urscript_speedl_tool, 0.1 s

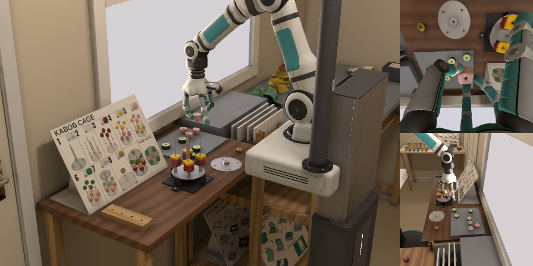R -10 859 2106, 0 100 0, -100 0 -1, 29, tips 0 -22 147, 108 -35 134, 13 17 146, -13 19 147, -104 -34 136. Base. Camera 1918, 0 41 91, 100 0 0

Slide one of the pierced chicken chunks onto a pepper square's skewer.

speedl(in_tool([0.215, 0.075, -0.059, 0.00, 0.00, 0.00]), a=5)
rq_move(233)
set_thumb([0.000, 0.000, 0.000])
set_index([0.000, 0.000, 0.000])
set_middle([0.000, 0.000, 0.000])
set_ring([0.000, 0.000, 0.000])
set_little([0.000, 0.000, 0.000])
set_base([0.000, 0.000, 0.00])
